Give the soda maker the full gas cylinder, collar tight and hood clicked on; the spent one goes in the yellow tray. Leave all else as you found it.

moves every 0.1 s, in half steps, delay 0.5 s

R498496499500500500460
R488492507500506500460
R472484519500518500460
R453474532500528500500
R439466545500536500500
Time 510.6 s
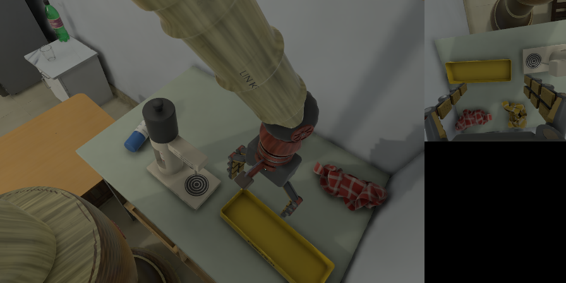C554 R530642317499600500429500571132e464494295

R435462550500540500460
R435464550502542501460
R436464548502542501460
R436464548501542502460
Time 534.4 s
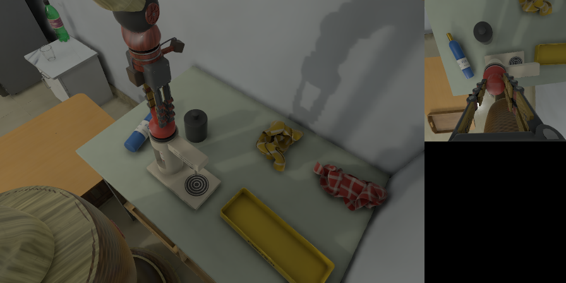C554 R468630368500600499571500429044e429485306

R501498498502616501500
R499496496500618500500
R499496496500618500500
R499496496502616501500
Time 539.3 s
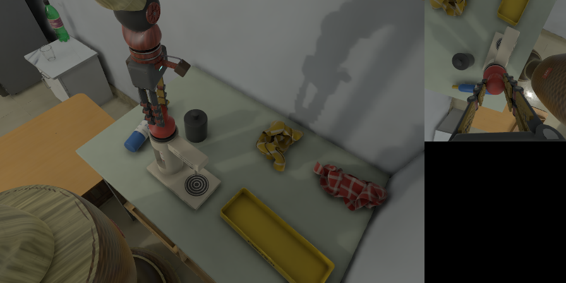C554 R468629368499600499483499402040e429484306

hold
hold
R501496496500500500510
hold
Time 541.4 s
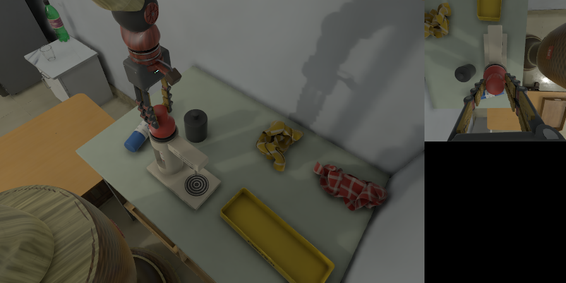C554 R468629367500600500430500429050e428484306

R501496498502616501500
R501496496501616502500
R499498496501618502500
R499498498500618500500
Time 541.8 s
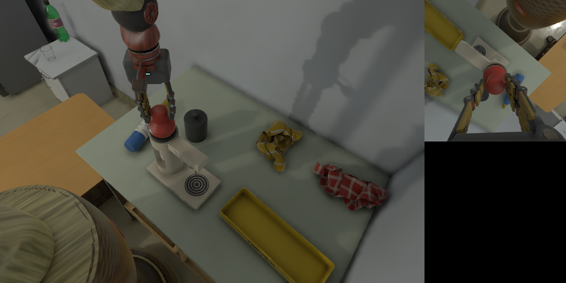C554 R468629367500600500401500510050e428484306

R499496498500616500500
R501496498502616501500
R501496496502608501500
R499498496500568500500
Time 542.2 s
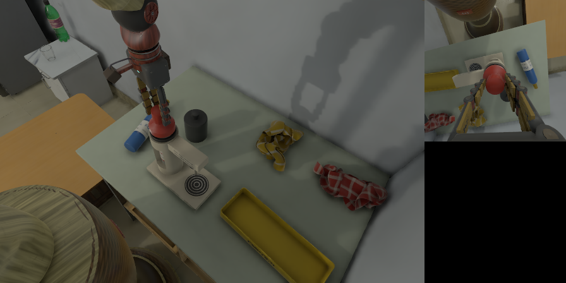C554 R468629367500600500445500584050e428484305

hold
hold
R501496498
R501496498500500500460
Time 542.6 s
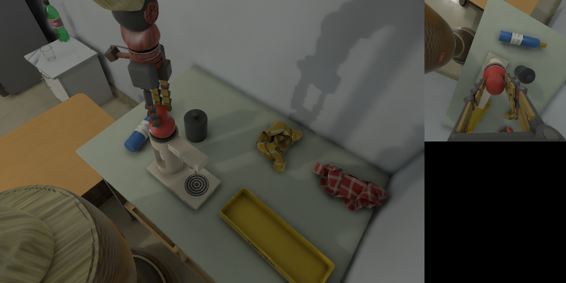C554 R468629368500600500531500595050e428484306

R501496496500500500460
R501496496502498501460
hold
hold
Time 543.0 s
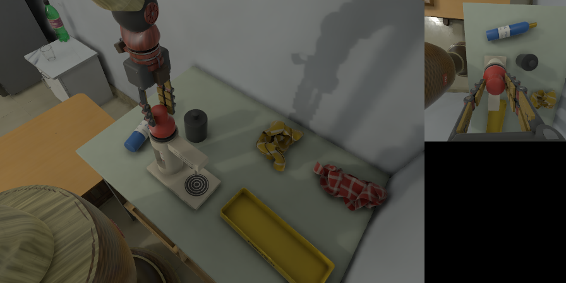C554 R467629367500600499558500582050e428484306

R499498498500488500460
R499498498500468500490
R499498498500434500490
R499498498500402500490
R499496498500386500500
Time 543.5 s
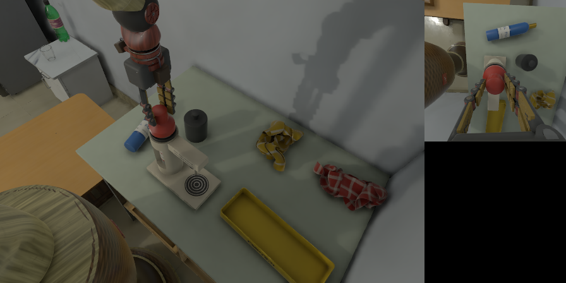C554 R468629367500600500557500582045e428484305

R499496498501384498500
R499494498501384498500
R499494498501384498500
R499492498498384499500
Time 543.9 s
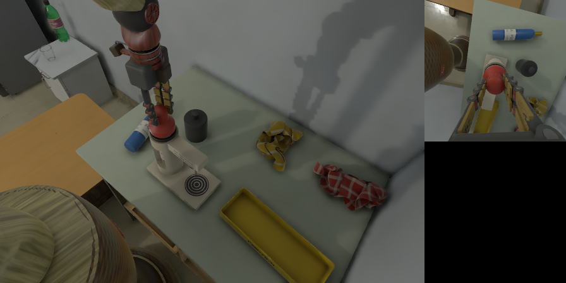C554 R468629367500600500533500594040e428484305

R499492498499384498500
R499492498501384498500
R499492498501384498500
R499492496499384498500
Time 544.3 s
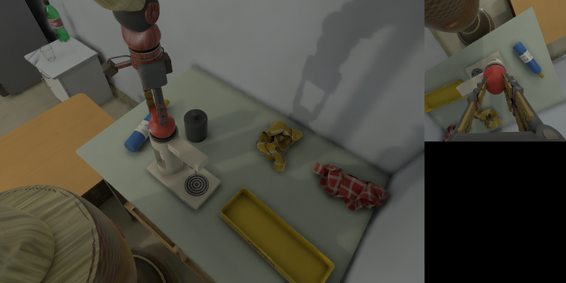C554 R468629367500600500449500586040e428484305

R499492496501384498500
R499492496501384498500
R499492496501384498500
R499492496501386498500
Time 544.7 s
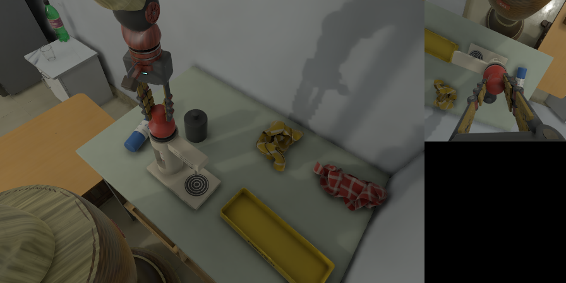C554 R468629368499600500401499515040e428484305

R499492496501386498500
R499492496501384498500
R499492496501384498500
R501492496501384498500
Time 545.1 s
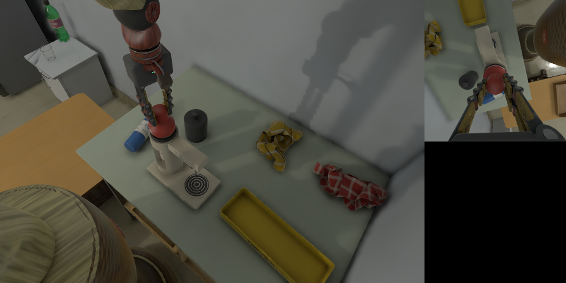C554 R468629368499600500426499433040e428484305

R501492496501392498500
R501496498500432500500
hold
hold
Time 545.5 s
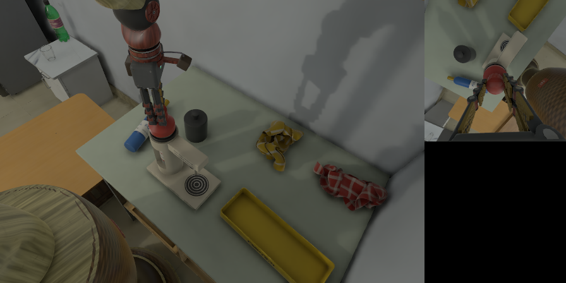C554 R468628368499600499504499400040e428484305

hold
R499468496
R499440496
R505422497
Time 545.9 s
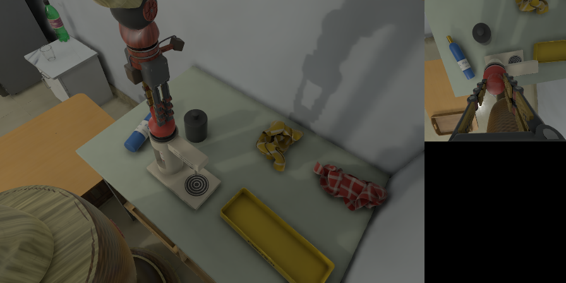C554 R467628367500600500570500428040e428484305

R515422500500502500500
R538438511500506500500
R561464518498512499500
R582498526498516501500
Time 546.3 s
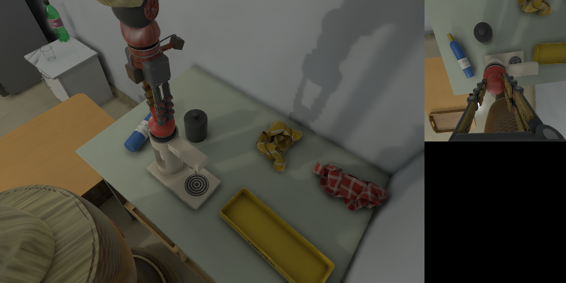C554 R468626368500600499570500429040e427483304

R590522528500518500500
R583546524502520499500
R570564518503520497500
R553580511501520496500
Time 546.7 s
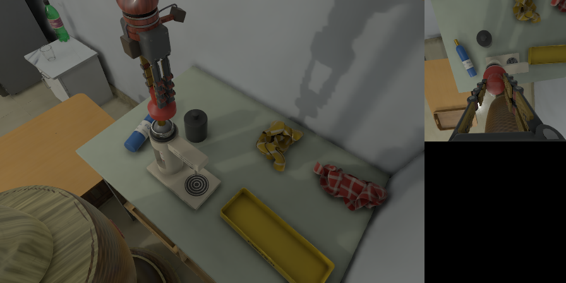C554 R471610368500600500569500428040e424480297

R541590510501518498500
R537594509502518499500
R537596509502518499500
R535596508501518498500
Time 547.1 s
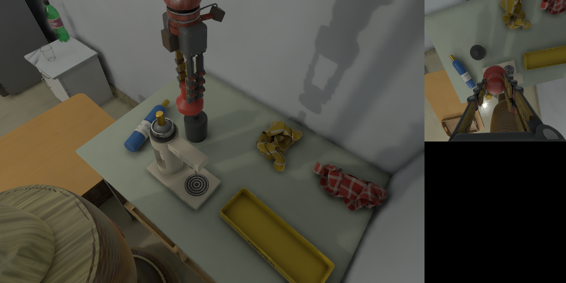C554 R490615375499600499559500419040e436485308

R535596508501520496500
R535596508503520497500
R533596508502518499500
R531594507502516499500
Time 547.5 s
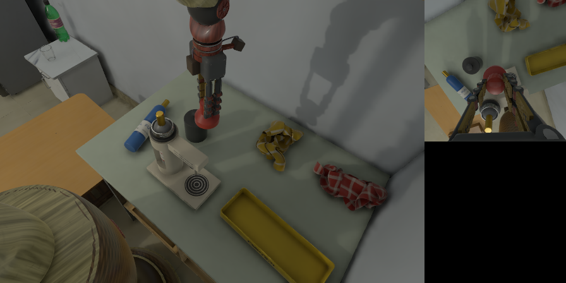C554 R500634378499600499547500412040e448495320

R526594505501512498500
R516584503501508498500
R508570500503506497500
R502550499
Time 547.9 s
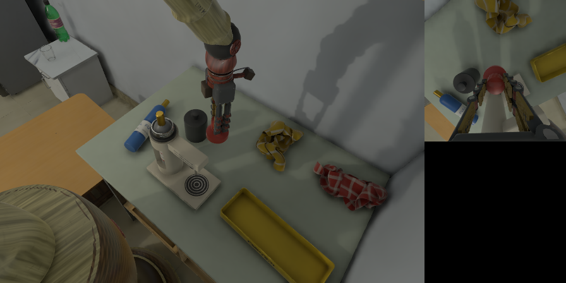C554 R508656380499600499534499406040e460508330

R499532498
R499514498
R499504498500500500500
hold
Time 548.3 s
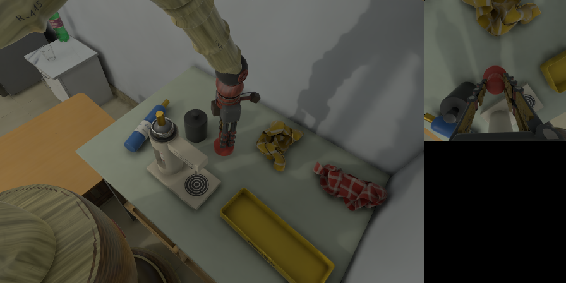C554 R514677382499600499525499403040e470523337

hold
R501496498
hold
hold
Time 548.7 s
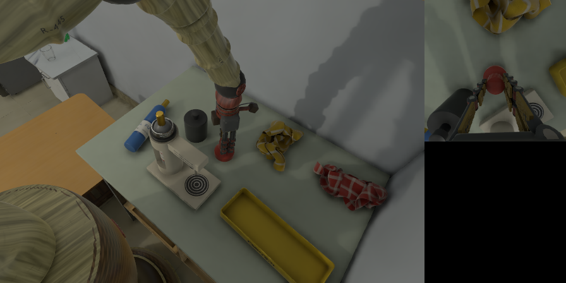C554 R514685382500600500524500403040e472529339

hold
R499498496500500500515
R497500495
hold
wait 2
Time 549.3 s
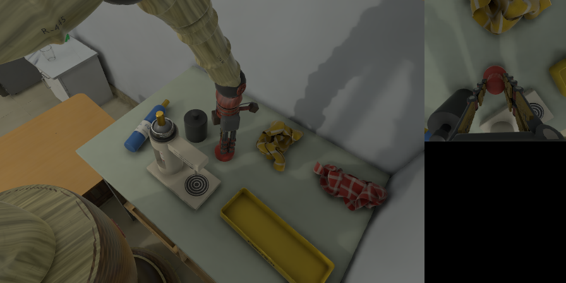C554 R515685383500600500524500403040e472529340

hold
hold
R501492498
R501472498
R499446498
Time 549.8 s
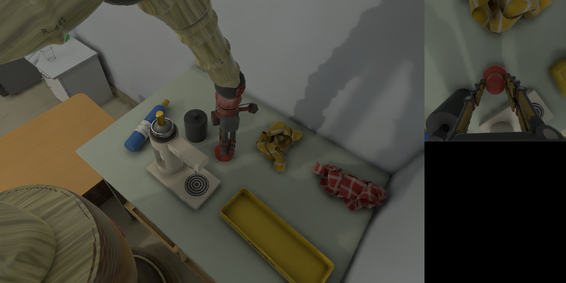C554 R514686382500600500524500403053e472529340

R494422492500504500500
R488408484500506500500
R482404476500510500500
R477406470499516502500
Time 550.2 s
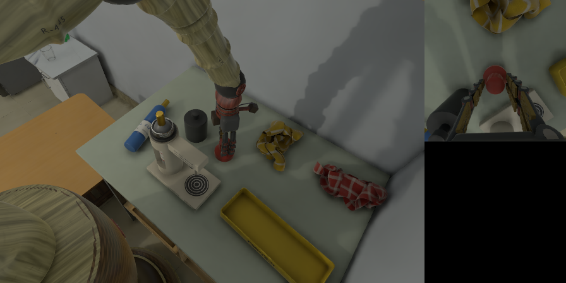C554 R514685382500600500524500403055e472529340

R470408466499518502500
R464410467499518502500
R455416470499520502500
R446420472499522502500
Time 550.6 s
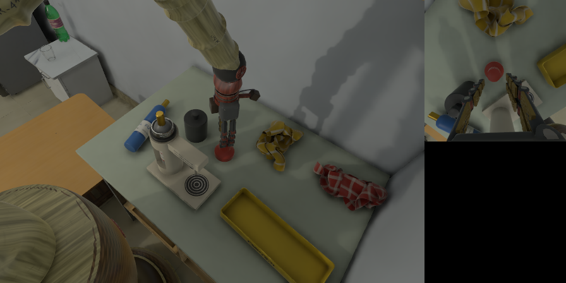C554 R512668381501600500520500402055e467518334

R436424475498520501500
R429430479499520502500
R422438481499520502500
R419444485499520502500
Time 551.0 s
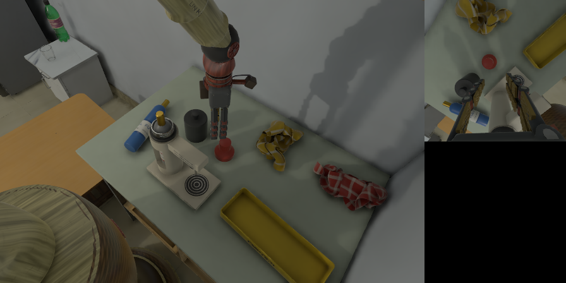C554 R505648374501600501507500400055e456503324

R416450488499520502500
R415458492499518504500
R429470494499514504500
R449480496499510502500
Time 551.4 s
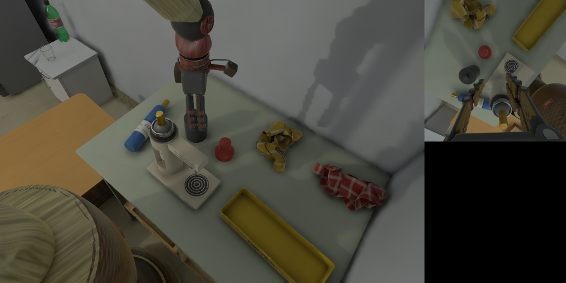C554 R491633369501600501491501400055e443491313

R471488498499506502500
R488494497
hold
hold
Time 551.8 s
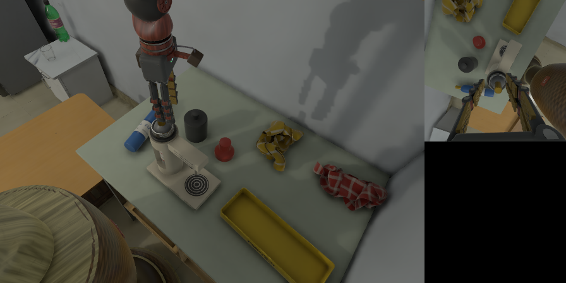C554 R473623368501600500477501403055e429484304

R499496498
hold
hold
hold
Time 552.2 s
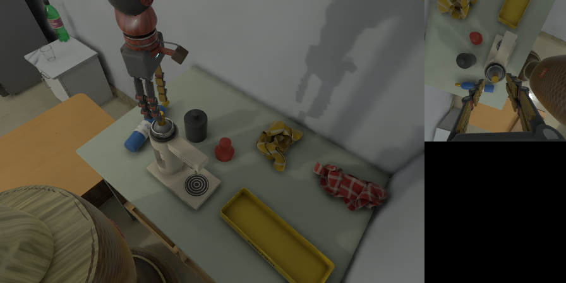C554 R468621367501600500473500404055e425482301

R501522498500500500483
R501546498
R499550498
R498536499
R499518498
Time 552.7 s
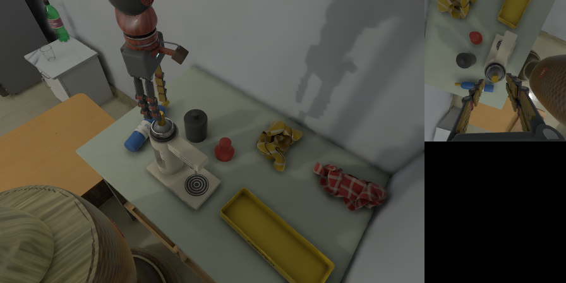C554 R467621367500600500474500404055e425482301

R499502496
hold
hold
hold
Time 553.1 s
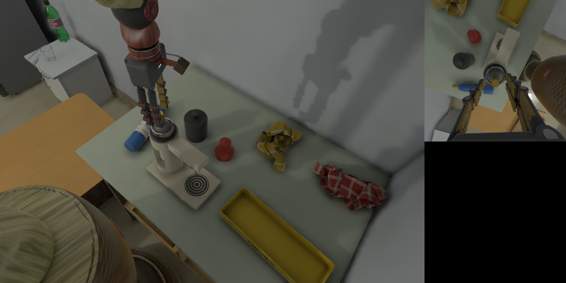C554 R468629368500600499474499404050e428485306

hold
hold
R499496496500500500462
hold
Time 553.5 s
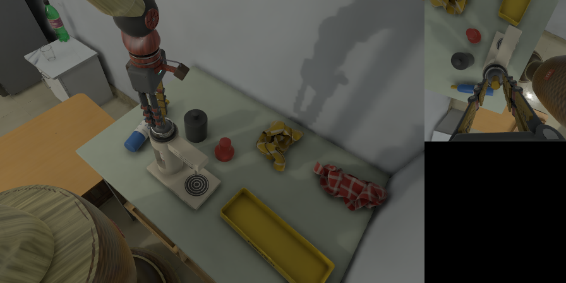C554 R467632368500600500474500404038e429486307

hold
R501498498
hold
hold
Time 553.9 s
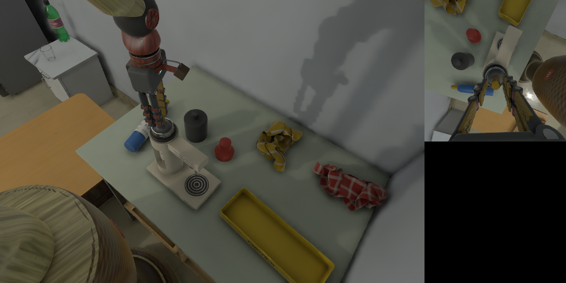C554 R467632368500600500474500404038e429486307

hold
hold
hold
hold
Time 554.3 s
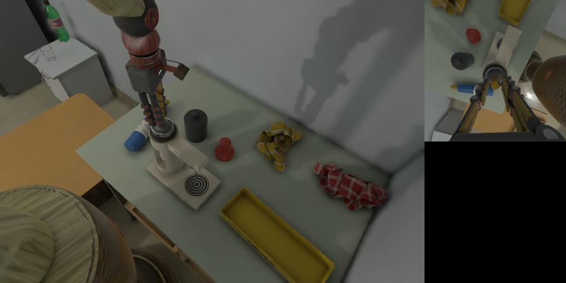C554 R467632368500600499474500404028e429486307

R501494498
R501476498
R499454496
R499424496502500501500
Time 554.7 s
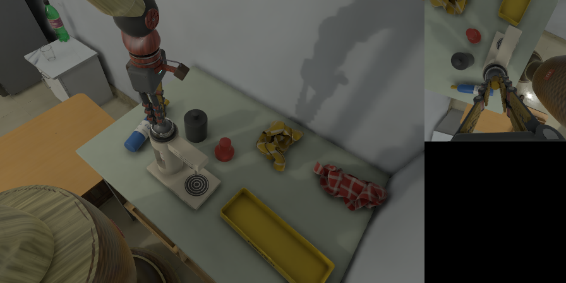C554 R467632368500600499474500404021e429486307

R499402496
R501388498
R501388498
R501390498
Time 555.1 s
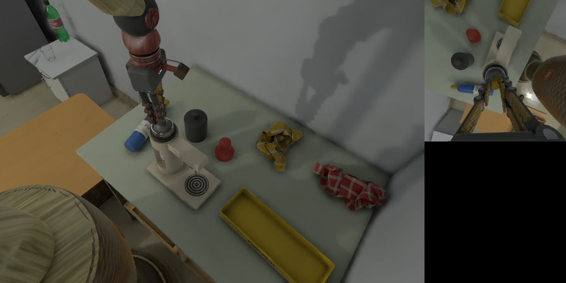C554 R467631368500600499474499404020e429485306

R501390498
R501388498
R501388496
R506398493
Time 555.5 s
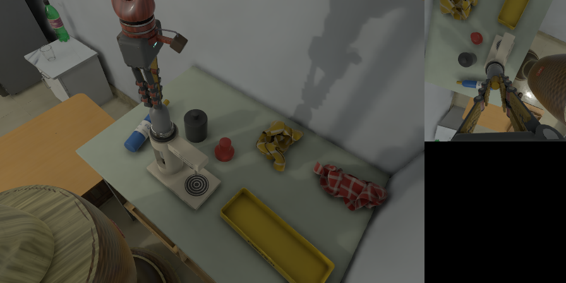C554 R467612367500600499474499404020e422480296

R515410486502502501500
R536438471501506498500
R555466456501508498500
R571490444500510500500
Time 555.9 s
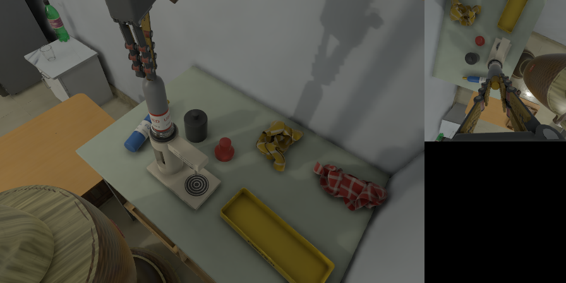C554 R467589368500600499474499404020e416476287

R579506436500512500500
R582518432499512498500
R580522432499512498500
R580526434499512498500
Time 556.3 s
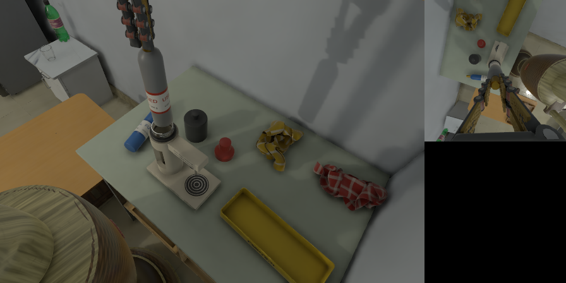C554 R471571365500600500472500404020e413474281

R577532435499512498500
R577538437496512499500
R577542437496512499500
R576548439499512498500
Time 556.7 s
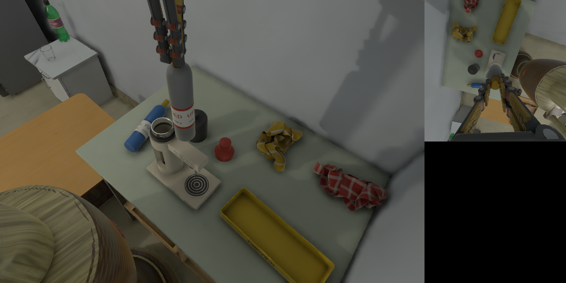C554 R488572352499600501464500407020e415475281

R572550440501512498500
R569550441498512499500
R569550441498512499500
R571552444499510498500
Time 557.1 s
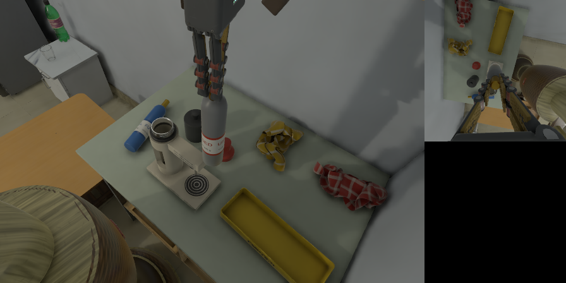C554 R505580338499600501455500411020e422476284

R571552444499510498500
R571550444498512499500
R569550443498512499500
R569552443499512498500
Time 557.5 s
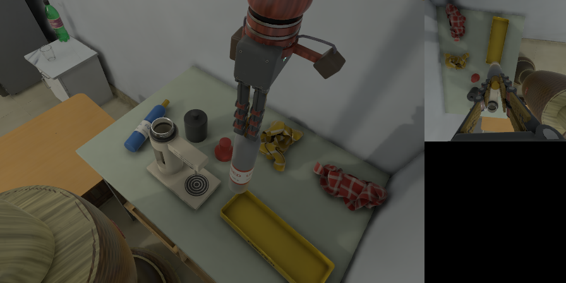C554 R521591325499600501447500415020e434478287

R568550445499512498500
R565546448499512498500
R557540454499510498500
R544532463501508498500
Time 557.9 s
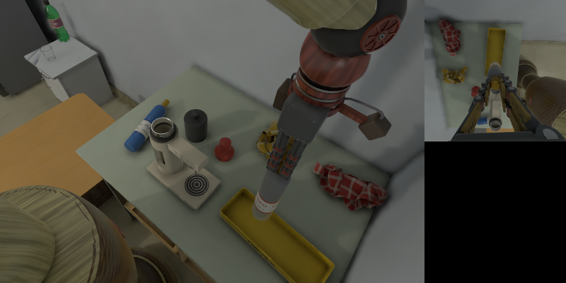C554 R537604313499600500440500420020e449484287

R530520475501506498500
R514508487
hold
hold
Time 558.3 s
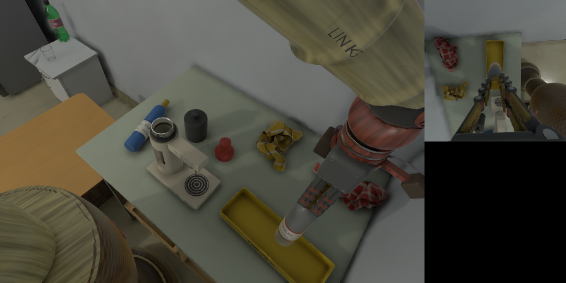C554 R552616300499600500433499426020e464491285

hold
hold
hold
R497494503
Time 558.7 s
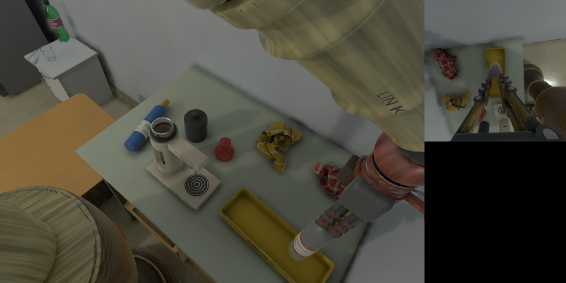C554 R560622294500600500430500429020e471496284

hold
hold
hold
hold
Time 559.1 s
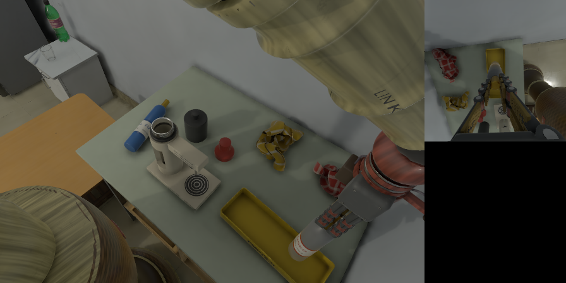C554 R560622294500600500430500429020e471496284

R496520499492500491500
R496548499482500482500
R491560504477500479500
R489554509478500477500
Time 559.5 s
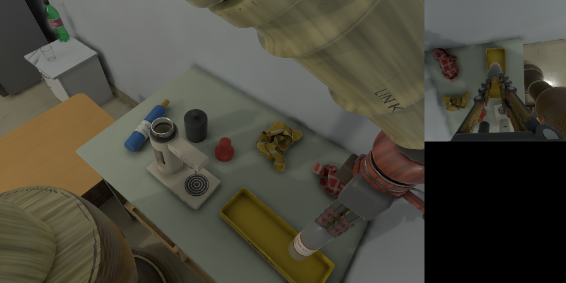C554 R560622295500600500430500429020e471496284

R478540519481500480500
R466526530486500483500
R452518544493500490500
R440524555499498498500
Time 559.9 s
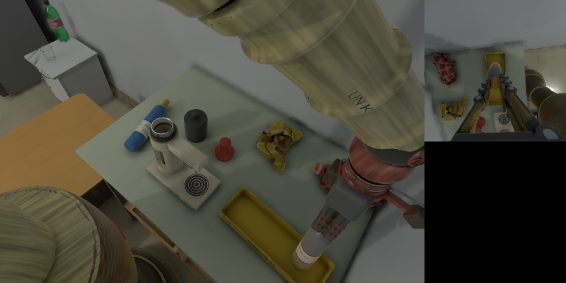C554 R560630294508599492430500429020e471497286

R438534557499496502500
R441542554498494506500
R442548550495490509500
R443554546492490512500
